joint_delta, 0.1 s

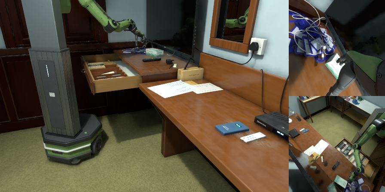R joints 20 32 73 -68 22, 539 -505 912, -17 -26 -95, 84 -54 0, 96, tips 15 -10 124, 24 104 125, 7 103 126, -10 40 66. Torso joints 817. Base. Camera -1375 -1045 1226, 89 24 -39, 26 -97 0

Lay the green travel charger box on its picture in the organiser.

R497502504499502500t500500501i500499500m500500500r500500500 B542499478
